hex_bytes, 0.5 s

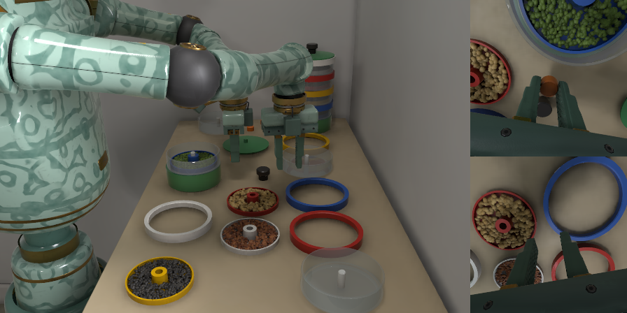R 102 403 881, 1 100 -1, 100 -1 8, 30. L -15 433 1003, 0 100 0, 0 0 100, 21. Base. Camera 1324, -1 40 92, 100 4 0

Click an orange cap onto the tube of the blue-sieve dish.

800800800800800800B9CBBE83E5E6800800800FFF800800800
